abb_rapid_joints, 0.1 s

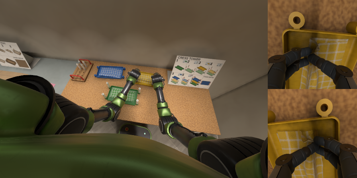R joints -18 13 82 -20 -49 -153, 636 -81 31, 17 0 -99, -98 3 -17, 0, tips 0 4 141, 12 11 144, -12 11 146. L joints -14 13 84 -16 -48 -159, 640 109 35, 17 0 -99, 98 3 17, 0, tips 0 0 140, 12 -10 144, -12 -12 143. Torso joints 709. Base. Camera 97 14 845, 45 10 -89, 22 -97 0
T_ROB_R: MoveAbsJ [-17.7,13.3,82.2,-19.8,-48.8,-153.5], vmax, fine, tool0;
T_ROB_R: g_MoveTo 0.0;
T_ROB_R: Set_thumb [0.0,3.7,140.7];
T_ROB_R: Set_index [11.5,10.6,144.0];
T_ROB_R: Set_middle [-11.5,11.4,146.1];
T_ROB_L: MoveAbsJ [-14.1,12.6,83.7,-15.5,-48.4,-159.1], vmax, fine, tool0;
T_ROB_L: g_MoveTo 0.0;
T_ROB_L: Set_thumb [0.0,-0.1,139.7];
T_ROB_L: Set_index [11.5,-9.8,143.9];
T_ROB_L: Set_middle [-11.5,-11.7,143.4];
Set_torso [709.3];
Set_base [0.0,0.0,0.0];

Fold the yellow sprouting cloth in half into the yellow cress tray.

T_ROB_R: MoveAbsJ [-17.8,13.3,82.2,-19.5,-49.9,-153.8], vmax, fine, tool0;
T_ROB_R: Set_thumb [0.0,24.5,125.4];
T_ROB_R: Set_index [11.5,-6.9,135.7];
T_ROB_R: Set_middle [-11.5,-13.5,133.1];
T_ROB_L: MoveAbsJ [-14.1,12.4,83.9,-14.9,-49.2,-159.4], vmax, fine, tool0;
T_ROB_L: Set_thumb [0.0,-18.1,127.1];
T_ROB_L: Set_index [11.5,8.4,135.0];
T_ROB_L: Set_middle [-11.5,4.8,136.2];
Set_base [0.1,0.0,0.0];
